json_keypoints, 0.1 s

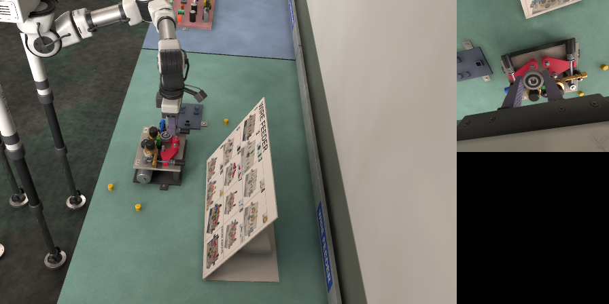R 685 -253 133, 1 0 -100, 1 -100 0, 36. Base. Camera 832 -1269 1016, 2 72 -69, 100 4 7
{"arm": {"points": [684.3, -253.4, 253.5, 685.2, -225.0, 133.6, 685.5, -281.0, 133.4]}, "base": [0.0, 0.0, 0.000]}

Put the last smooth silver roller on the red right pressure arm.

{"arm": {"points": [666.4, -288.4, 248.3, 667.3, -263.4, 128.3, 667.6, -313.4, 128.3]}}
